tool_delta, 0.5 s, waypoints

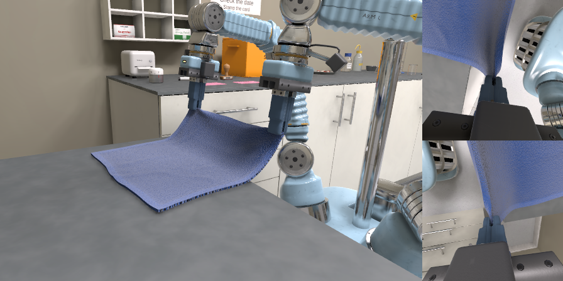R -41 139 799, -12 99 -8, -79 -15 -59, 4. L 133 140 570, -12 99 -7, 79 14 59, 4. Camera 954, 1 28 96, 100 -2 0

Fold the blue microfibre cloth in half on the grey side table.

R494606487490499498496 L506398485509501498499
